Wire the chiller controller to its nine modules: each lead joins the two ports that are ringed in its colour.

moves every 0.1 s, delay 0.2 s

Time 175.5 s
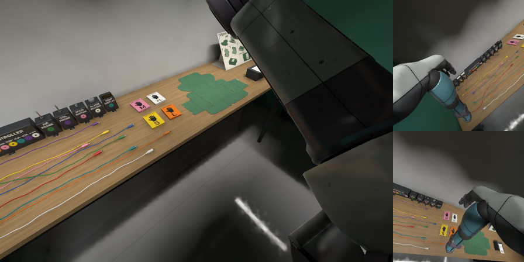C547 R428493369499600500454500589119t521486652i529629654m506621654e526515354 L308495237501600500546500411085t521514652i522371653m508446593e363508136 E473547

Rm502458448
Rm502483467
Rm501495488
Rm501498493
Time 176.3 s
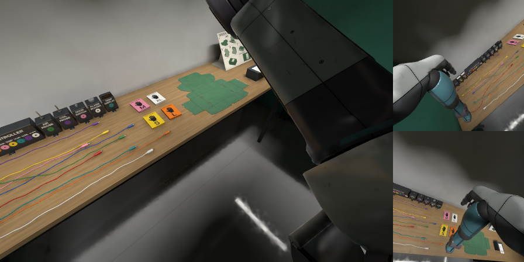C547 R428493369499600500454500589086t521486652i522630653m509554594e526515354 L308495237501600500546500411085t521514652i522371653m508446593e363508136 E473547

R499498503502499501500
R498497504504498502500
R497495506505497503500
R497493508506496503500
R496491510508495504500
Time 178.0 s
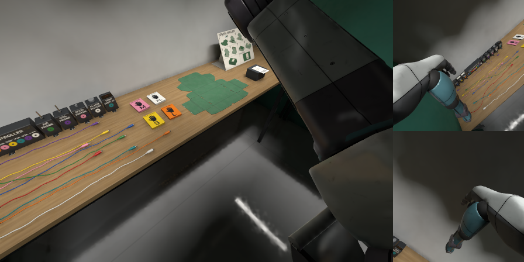C547 R422465387473573563435438544085t521486652i522629653m509554593e539518357 L308496238501600500546500411085t521514652i522371653m508446593e363508136 E473547

R492477503538496495500
R489484499540497492500e518505503
R485491493542498489500e518503502
R483497486544497487500e520503502
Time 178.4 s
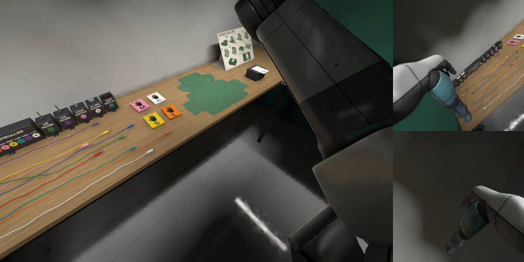C547 R420453390471535589430429505085t521486652i522629653m509554593e546520359 L308496238501600500546500411085t521514652i522371653m508446593e363509136 E473547

R480503478545496485500e520504502
R479515473546496483500e520506502
R477524466547495481500e520504501
R477536461547494480500e522505501
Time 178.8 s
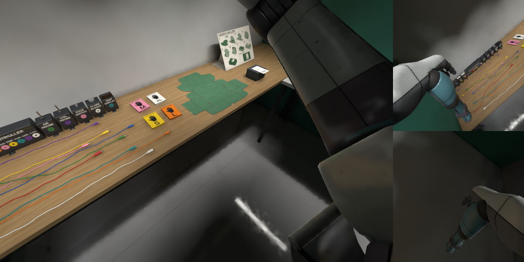C547 R411451382468475591418459460085t521486652i522629653m509554593e553521359 L308496237501600500546500411085t521514652i522371653m508446593e363508136 E473547

R478550458547493478500e523506501
R481561455547492477500e522504500
R488566455548492477500e526502499
R498569459549492478500e529501498
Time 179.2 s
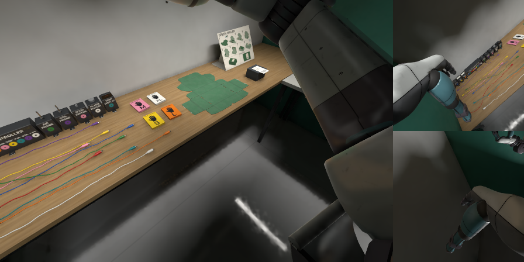C547 R402467363448436556419517444085t521486652i522629653m509554593e562523360 L308495237501600500546500411085t521514652i522371653m508446593e363508136 E473547

R510564466549493479500
R520558475549494481500
R528553483549495482500
R532555490548495482500e538498492
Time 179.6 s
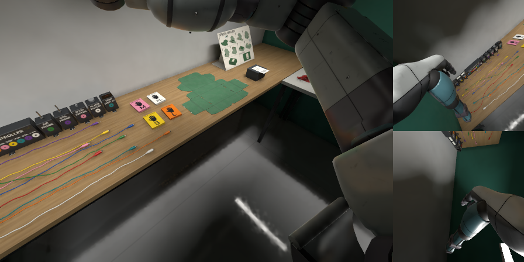C547 R403491348428432510434565464085t521486652i522629653m509554593e575523358 L308496237501600500546500411085t521514652i522371653m508446593e363508136 E473547

R536556497547495482500e538500491
R538562504545495481500e538501490
R541563511544496480500e536500489
R544561517542496479500e535499488
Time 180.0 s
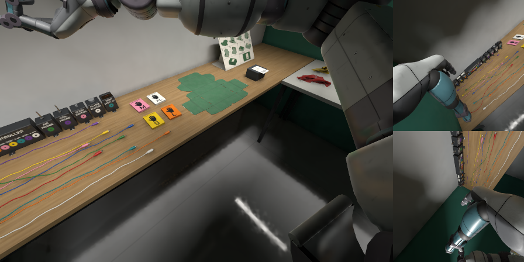C547 R416516343415460465454588514085t521486652i522629653m509554593e590523355 L308496238501600500546500411085t521514652i522371653m508446593e363509136 E473547

R547561523540497478500e532502488
R551556528538497477500e532502487
R554553532536498476500e530500486
R556549535533498475500e529503487
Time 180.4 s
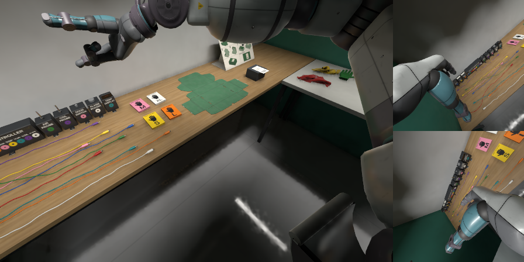C547 R435543350413512452476575562085t521486652i522629653m509554593e605524350 L308496237501600500546500411085t521514652i522371653m508446593e363508136 E473547

R557540537531499476500e527502486
R559539537529500475500
R559526537527500477500
R560527535524501476500
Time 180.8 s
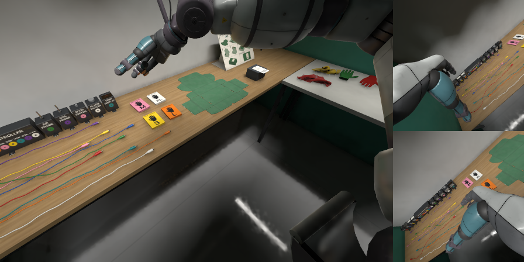C547 R463566367429563469496540592085t521486652i522629653m509554593e617525344 L308495237500600500546500411085t521514652i522371653m508446593e363508136 E473547

R559520533522502477500
R557514531520503478500
R555510528518504479500
R552506524516504481500
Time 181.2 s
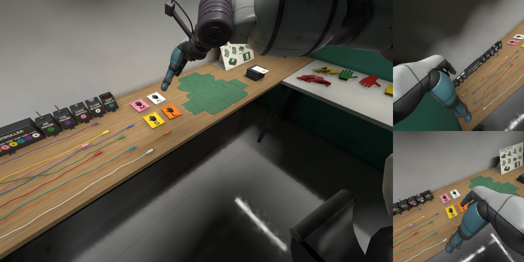C547 R485575381450586492504512599085t521486652i522629653m509554593e627527338 L308496238501600500546500411085t521514652i522371653m508446593e363509136 E473547

R549503521515504482500
R545501518513504483500
R541499515511505485500
R537497512509505487500
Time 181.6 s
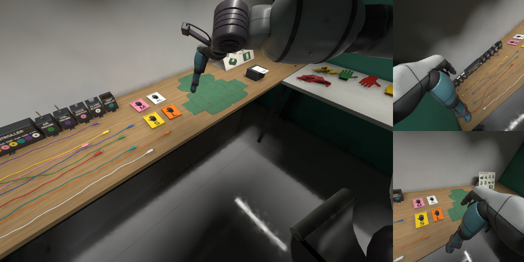C547 R508578392475596514509488599085t521486652i522629653m509554593e634529333 L308496238501600500546500411085t521514652i522371653m508446593e363509136 E473547

R533497510508504488500
R528497507507504489500
R523497506506504491500
R518497504505503493500
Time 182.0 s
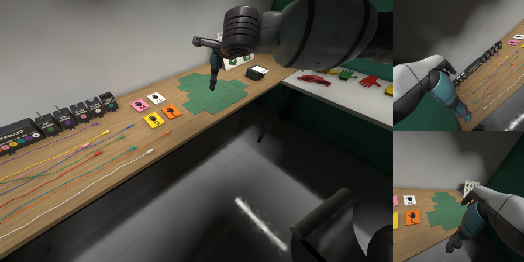C547 R524577397493596527511473596085t521486652i522629653m509554593e638531329 L308496238501600500546500411085t521514652i522371653m508446593e363508136 E473547

R514498503503502495500
R510498502502501496500
R506499501501501498500
hold
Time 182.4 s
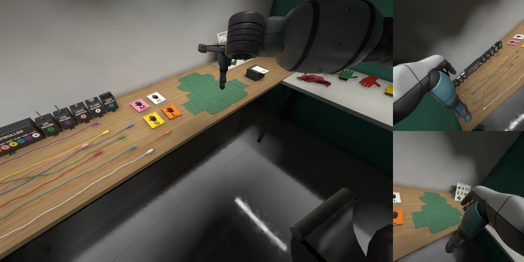C547 R532576399503594533513467593085t521486652i522629653m509554593e640532328 L308496238501600500546500411085t521514652i522371653m508446593e363508136 E473547

hold
hold
hold
hold
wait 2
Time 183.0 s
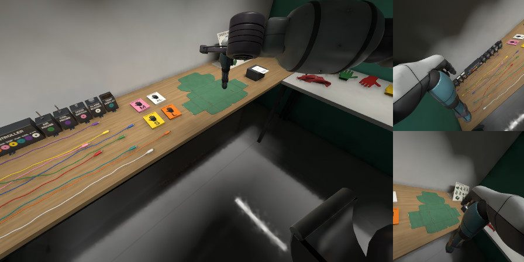C547 R533575399504594534513466593085t521486652i522629653m509554593e640532327 L308496238501600500546500411085t521514652i522371653m508446593e363508136 E473547

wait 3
L500502501
L499507502500500499500
L497513505500499498500
L496519507500498497500
L495526510500498497500
L495532513500498496500
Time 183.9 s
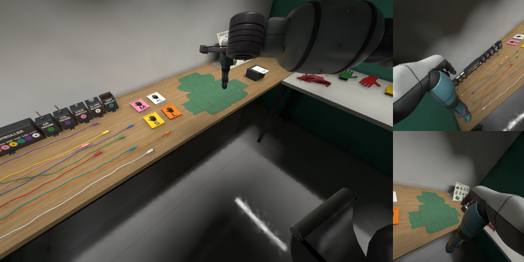C547 R533575399504594534513466593085t521486652i522629653m509554593e640532328 L307500239503600500547498412085t521514652i522371653m508446593e362511137 E473547

L496538515499498495500
L497543518499497494500
L499548521499497494500
L501553524499497494500
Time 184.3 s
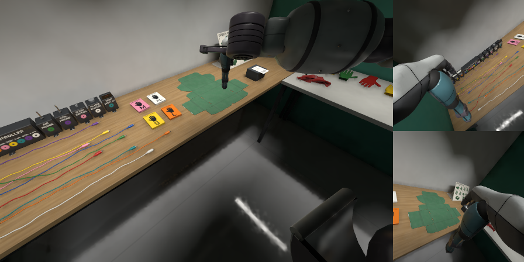C547 R533575399504594534513466593085t521486652i522629653m509554593e640532328 L306518246511599499550494414085t521514652i522371653m508446593e358520139 E473547

L504557527499497493500
L507561530500498492500
L511563532500498492500
L517565535499498492500e491545518
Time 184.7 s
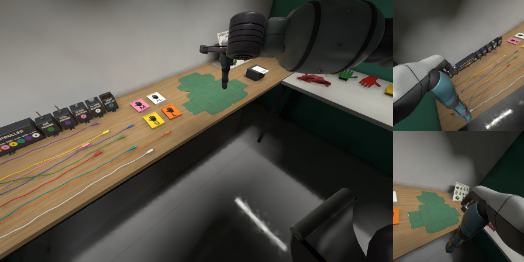C547 R533575399504594534513466593085t521486652i522629653m509554593e640532328 L307538256520598499552488415085t521514652i522371653m508446593e354534144 E473547

Re500496500 L522566538499498492500e493541519
L528566540500498492500e495546520
L533565542500499492500
L539565543500499492500
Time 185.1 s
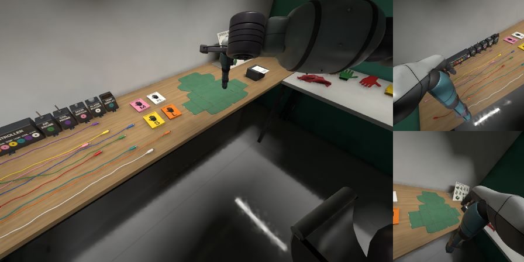C547 R533575399504594534513466593085t521486652i522629653m509554593e640531327 L319568273532595499553481417085t521514652i522371653m508446593e351553152 E473547

L545561544500499492500
R500500501 L550558544500500493500
L554553545500501494500
L556547547501501496500
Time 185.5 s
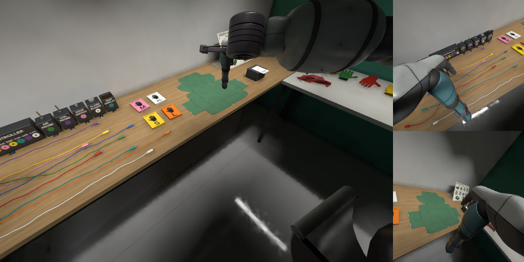C547 R533575399505594534513466593085t521486652i522629653m509554593e640531327 L338593291542591498550475417085t521514652i522371653m508446593e351571162 E473547

L558540548501502499500
L561533549502503501500e506534540
L563526549503504503500e506528542
L564519547504504503500e508525544
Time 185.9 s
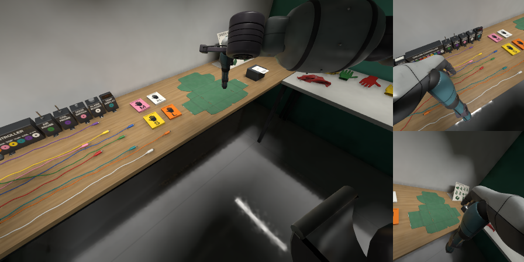C547 R533575399505594534513466593085t521486652i522629653m509554593e640531327 L359607308544590498548474416085t521514652i522371653m508446593e353588178 E473547

L565513544505504503500e509522543
L564508541505504504500e509518542
L563505537506505504500e509515541
L561500533506505503500e510512539
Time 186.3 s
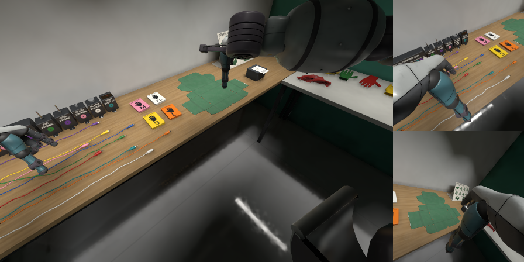C547 R533575399505594534513466593085t521486652i522629653m509554593e640531327 L385614327539592500544481412085t521514652i522371653m508446593e356597196 E473547

L558499528506505503500e510510536
L554496524506504502500e510508533
L549496520506504502500e509506529
L543494517505504502500e508504526
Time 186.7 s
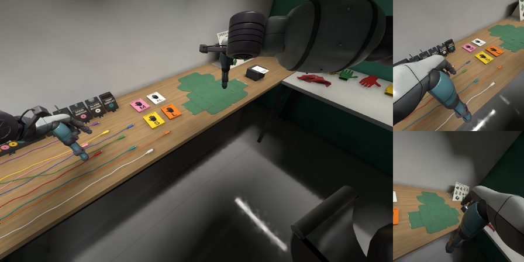C547 R533575399505594534513466593085t521486652i522629653m509554593e640531327 L409614339535594504538490408085t521514652i522371653m508446593e360601212 E473547

L537494513505503502500e507503522
L530495510504502501500e506502517
L524496507503502500500e505502513
L515497505502502500500e503501509
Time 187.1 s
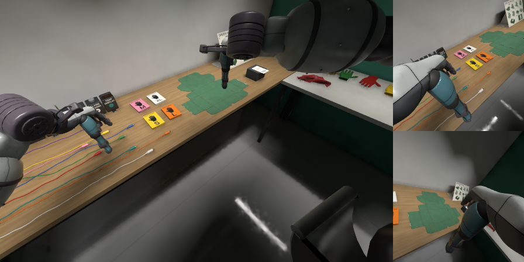C547 R533575399505594534513466593085t521486652i522629653m509554593e640531327 L425611346533594509534497406085t521514652i522371653m508446593e363603222 E473547

L509499502e502501505
L503499501
hold
hold
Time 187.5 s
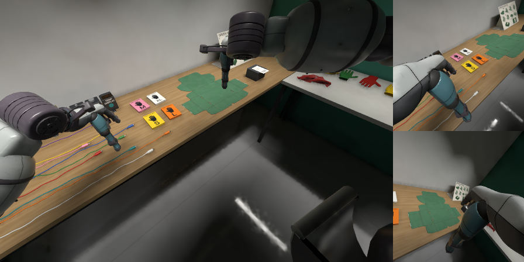C547 R533575399504594534513466593085t521486652i522629653m509554593e640531327 L429610347533594510533499405085t521514652i522371653m508446593e364603225 E473547

hold
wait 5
B502501502
B509503512
B520506528
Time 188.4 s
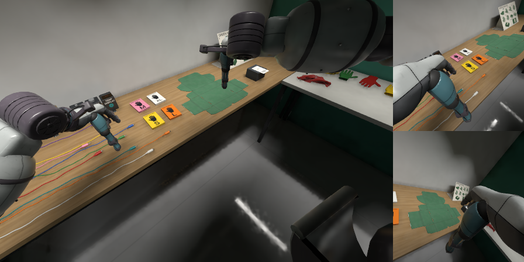C547 R533575399504594534513466593085t521486652i522629653m509554593e639531328 L429610347533594510533499405085t521514652i522371653m508446593e364603224 E473547

B533511545
B543515558
B550518568
B554519573
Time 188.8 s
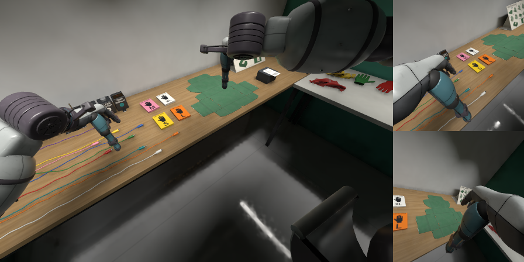C547 R533575399504594534513466593085t521486652i522629653m509554593e639531328 L429610347532594511533499406085t521514652i522371653m508446593e363603225 E473547

B554520574
B551519570
B545516562
B537513551
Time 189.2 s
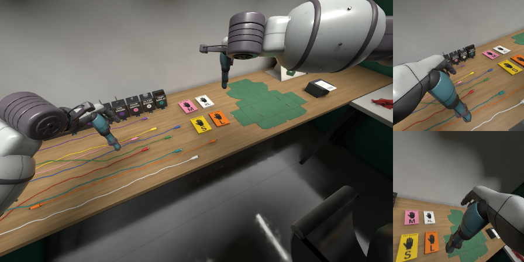C547 R533575399504594533513466593085t521486652i522629653m509554593e635531332 L429611347533594510533499405085t521514652i522371653m508446593e362603222 E473547

B526509536
B514505520
hold
hold
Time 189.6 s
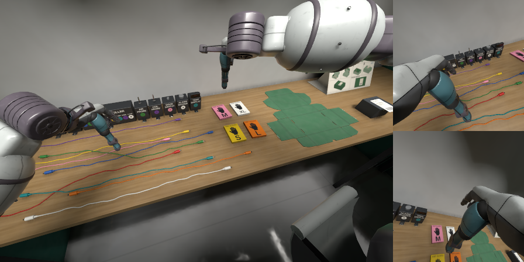C547 R533576399505594533513466593085t521486652i522629653m509554593e640530327 L429611347533594510532498405085t521514652i522371653m508446593e365603223 E473547

hold
hold
hold
hold
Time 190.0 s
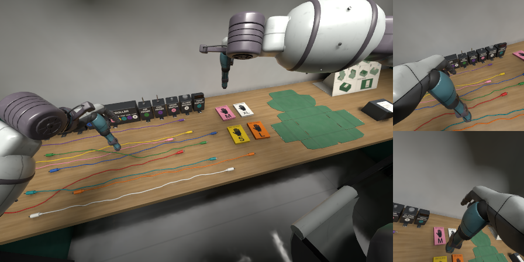C547 R533575399504594534513466593085t521486652i522629653m509554593e639531328 L429610347533594510533499405085t521514652i522371653m508446593e363603225 E473547

hold
hold
hold
hold
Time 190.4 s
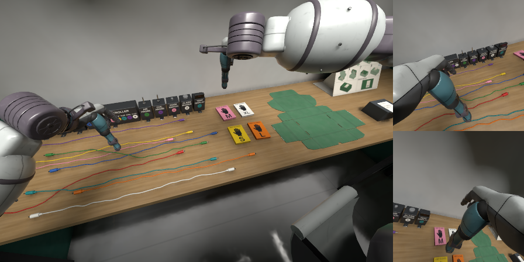C547 R533575399505594534513466593085t521486652i522629653m509554593e640531327 L429611347533594510533499405085t521514652i522371653m508446593e364603224 E473547

hold
hold
hold
hold
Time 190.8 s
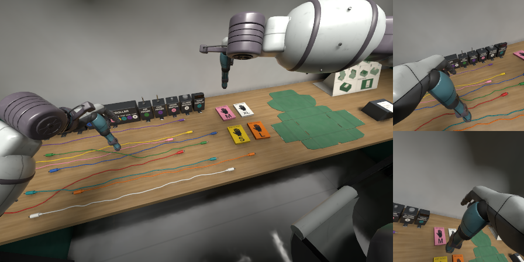C547 R533575399504594534513466593085t521486652i522629653m509554593e640531327 L429611347533594510533499405085t521514652i522371653m508446593e364603224 E473547

hold
L508504507t500498501i500509502
L517509515500500499500t500495501i500513502
L528515525500501499500t500491501i500515501
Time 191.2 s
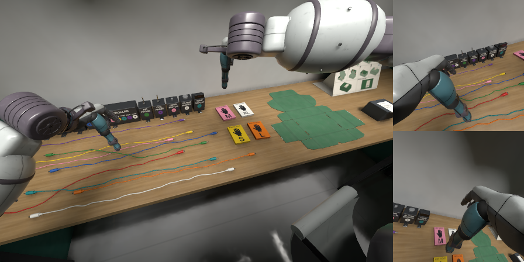C547 R533575399504594534513466593085t521486652i522629653m509554593e640531328 L430611348533594510533499405084t521514652i522372653m508446593e365604226 E473547

L535518532501501499500t500489501i500512500
L540520536501501498500t500488501i500510500
L540520535i500510498e529514534
L540520535502500498500t499496499i500511492e529512533
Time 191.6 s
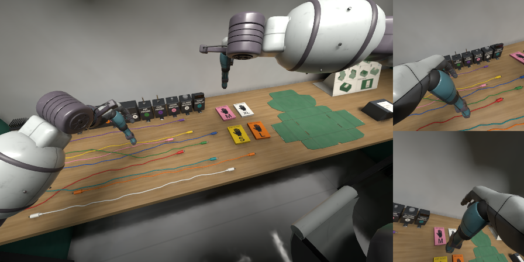C547 R533575399505594534513466593085t521486652i522629653m509554593e640531327 L443618360535593510531498405062t522501655i522390654m508446593e374610238 E473547

L540520535t500494499i502511486
L540521534502501498500t500492499i503510483
L539519535t500491498i502509488
L538521535501501499500t500491494i501509495
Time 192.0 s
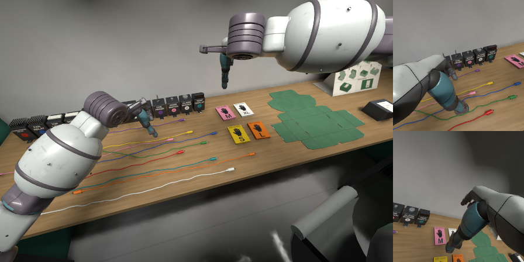C547 R533575399505594534513466593085t521486652i522629653m509554593e640531327 L459626374537592511530499405047t521493653i524406641m508446593e387615252 E473547

L539522534501500498500t502490486i501509499e533507527
L536524532502500498500t502489482i501510500
L532528528t502490486i501505500
L526533521t501490493i501505500
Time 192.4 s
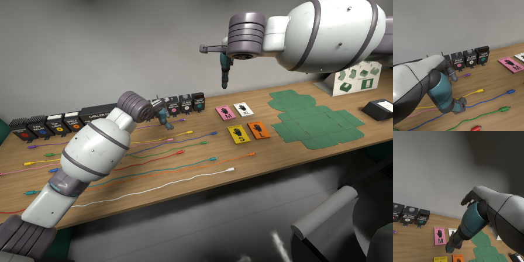C547 R533575399505594534513466593085t521486652i522629653m509554593e640531327 L475635388540591511529499404028t523479641i526417635m508446593e400617263 E473547

L520537515501500499500t500490498i500504500
L513540508e515512497
L508540504t500494499i500502500e511512494
L504533502t500496500
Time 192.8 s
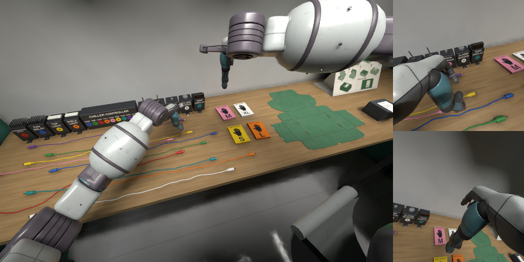C547 R533575399504594534513466593085t521486652i522629653m509554593e640531327 L484649395541591511529499404013t524468634i526422635m508446593e410622266 E473547

L503525500t500498500
L501512500t500497500
Lt500499500
Lt501498499i501503499m500500499
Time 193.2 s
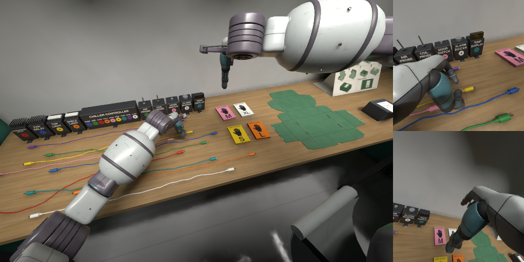C547 R533575399504594534513466593085t521486652i522629653m509554593e640531327 L486660395541591512529499404009t524464634i526423635m508446593e413626264 E473547

L500500500t500499500i500499500
Lt500498499i500501499
Lt500499500i500499500
Lt500499500m500500501
Li500499501
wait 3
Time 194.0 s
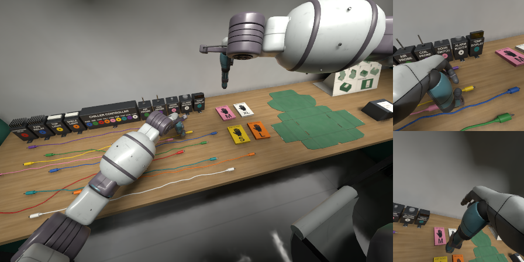C547 R533575399504594534513466593085t521486652i522629653m509554593e640531327 L486660396541591512529500404006t524461633i527423636m508446593e413626264 E473547

hold
L503502501
L508504502500501500500
L514507503
L516508504500502500500
L515510503
L511511502
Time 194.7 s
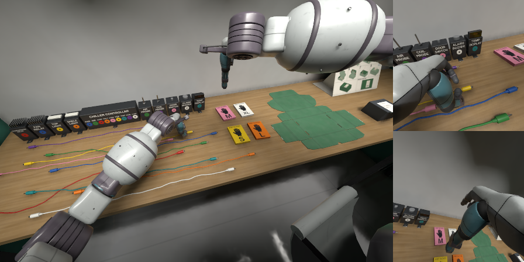C547 R533575399504594534513466593085t521486652i522629653m509554593e640531327 L489662396541590511528499404006t524461633i527423636m508446593e416626266 E473547

L507511501
L502510500
L500507500
L500505500e498499500
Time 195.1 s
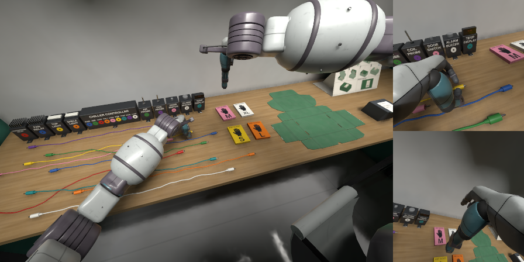C547 R533575399504594534513466593085t521486652i522629653m509554593e640531327 L493666397541591511527499404006t524461633i527423636m508446593e419628266 E473547

hold
L499502500
hold
hold
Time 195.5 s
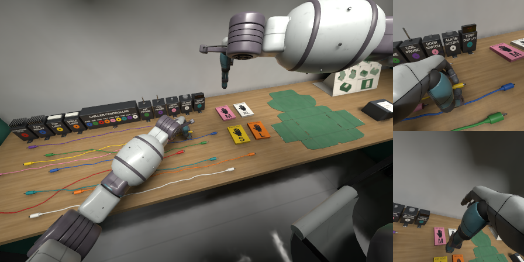C547 R533575399504594534513466593085t521486652i522629653m509554593e640531328 L493667397541591511527500404006t524461633i527423636m508446593e419627266 E473547

hold
Lt500498501i500503500
Lt499496501i500505500
Li500505500
Lt499496500i500505500
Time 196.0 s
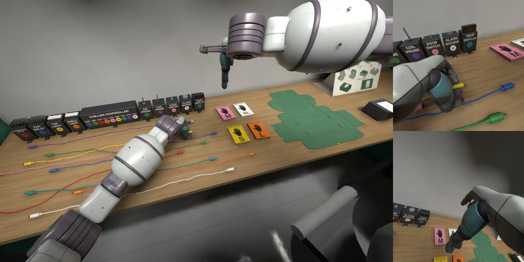C547 R533575399504594534513466593085t521486652i522629653m509554593e640531328 L493667397541591511527500404003t525459633i527425636m508446593e419627266 E473547

Lt499501499i500501499
Lt500497498i501505497m500500497
Lt501493496i502508495m500501496
Lt501490496i502510495
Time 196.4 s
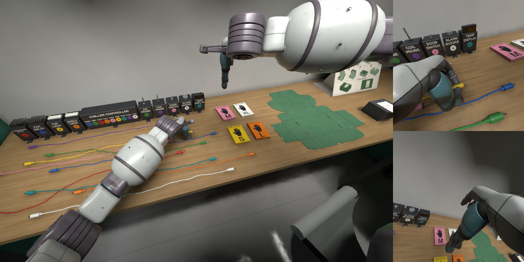C547 R533575399504594534513466593085t521486652i522629653m509554593e640531328 L493667397541591511527500404001t524458632i527428635m508446593e419627266 E473547

Li501508496m500500496
Lt501490496i501509496m500500496
Lt501490496m500500496
Lm500500496
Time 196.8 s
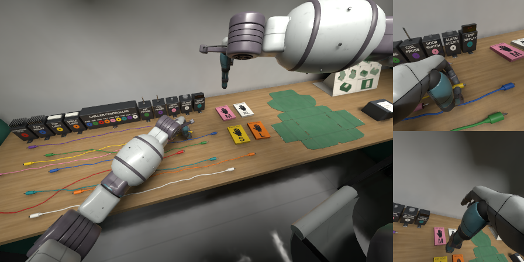C547 R533575399504594534513466593085t521486652i522629653m509554593e640531328 L493668397541591511527499404000t525457632i527430634m508446587e419627266 E473547

Lm500500496
hold
L500499501m500500496
L500495501
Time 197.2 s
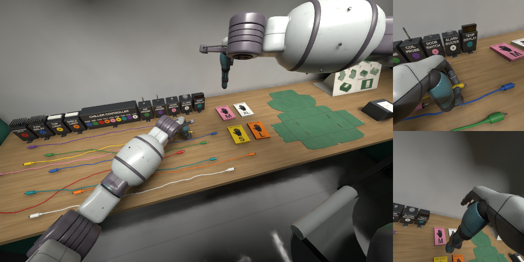C547 R533575399504594534513466593085t521486652i522629653m509554593e640531328 L493668397541591511527499404000t525457632i527430634m508446583e419627266 E473547

L500488500i501508496m500499497
L500481500t501494498i501505498
L500476500t501496499i501503499m500498499
L500472500
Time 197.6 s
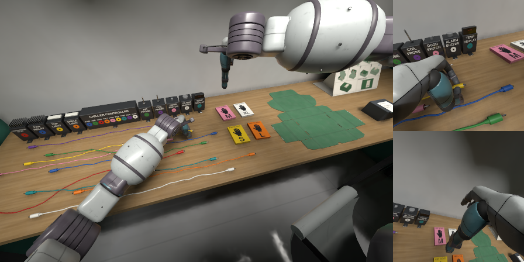C547 R533575399504594534513466593085t521486652i522629653m509554593e640531327 L493663397541591511527500404000t524457632i527430635m508445579e418626267 E473547

L500475500
L500485500500501501500t501495498
hold
L500500500500500500500
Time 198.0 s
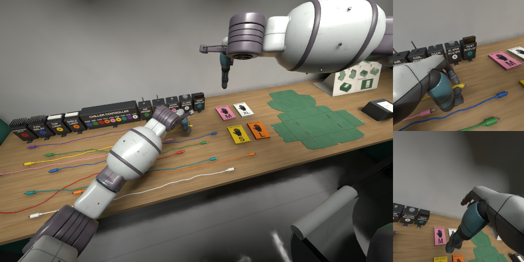C547 R533575399504594534513466593085t521486652i522629653m509554593e640531327 L493654397541591511527500404000t524457633i528429635m508444579e417624269 E473547

L500501500
hold
hold
hold
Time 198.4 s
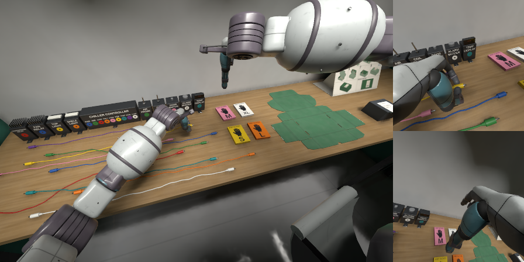C547 R533575399504594534513466593085t521486652i522629653m509554593e640531327 L493654397541591511527500404000t524457633i528429635m508444579e417624268 E473547

L492493499500496499500e495498499
L483485498499492498500
L472474497498487497500
L466468495497484496500i500504498
L462464494497482496500
